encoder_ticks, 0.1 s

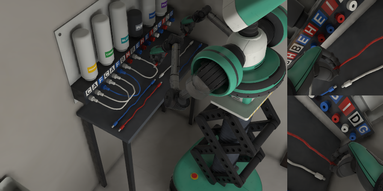R joints 18 22 1 101 20 -75 -7, 543 -317 72, 4 -13 -99, 99 14 2, 6, tips 15 35 124, 24 55 126, 6 56 126, -10 40 59, -21 40 53. L joints 33 6 -47 98 -9 -94 49, 498 9 72, 1 10 -99, -99 -13 -2, 6, tips 15 -36 125, 25 -57 126, 6 -58 126, -9 -41 58, -21 -40 53. Torso joints 294. Base. Camera -391 1025 1241, 48 -49 -73, -73 -68 -3
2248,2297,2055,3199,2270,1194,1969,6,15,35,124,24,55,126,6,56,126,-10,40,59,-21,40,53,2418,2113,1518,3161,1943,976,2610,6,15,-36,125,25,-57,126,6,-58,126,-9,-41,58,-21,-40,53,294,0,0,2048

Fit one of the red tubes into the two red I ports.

2250,2298,2056,3202,2272,1189,1969,0,18,57,116,22,44,121,5,45,120,-10,41,57,-21,41,51,2419,2113,1519,3165,1944,971,2607,0,17,-60,115,22,-46,122,5,-46,120,-10,-41,57,-21,-40,52,294,0,0,2048
